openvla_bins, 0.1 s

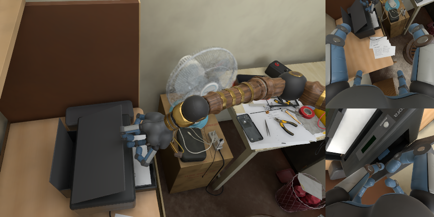R -116 131 771, -76 46 45, -63 -37 -69, 9, tips 0 6 175, 34 0 132, 0 35 132, -34 0 132. L 35 387 251, -13 -10 99, 85 -52 6, 195, tips 0 110 179, 110 0 179, 0 -110 179, -110 0 179. Camera 1663, 9 -59 -80

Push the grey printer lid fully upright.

121 126 124 128 128 128 19 128 127 129 128 128 128 128 128 128 128 128 128 128 128 128 128 128 128 255 128 128 128 128 128 128 128 128 128 128 128 128
